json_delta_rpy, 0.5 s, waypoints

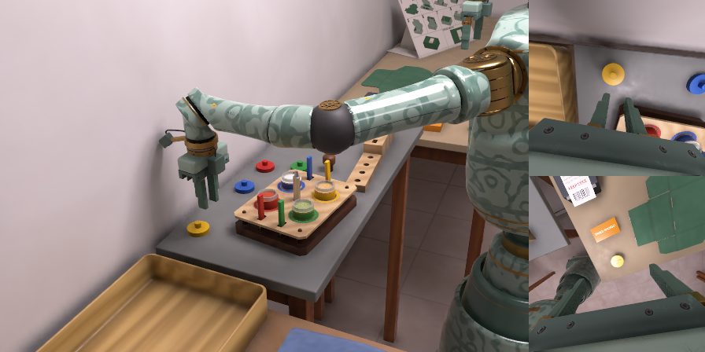R 382 -400 224, 0 -1 -100, 14 -99 1, 110. L 499 585 85, 1 -1 -100, 14 -99 1, 26. Base. Camera -338 1256 705, 62 -63 -47, -73 -68 -5

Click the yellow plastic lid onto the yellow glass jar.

{"right": {"position": {"x": 0.5, "y": -0.2, "z": -0.3}, "rotation": {"roll": 0.0, "pitch": 0.1, "yaw": 0.0}}, "left": {"position": {"x": 27.5, "y": 17.5, "z": -31.9}, "rotation": {"roll": 0.7, "pitch": -0.4, "yaw": 0.0}}}
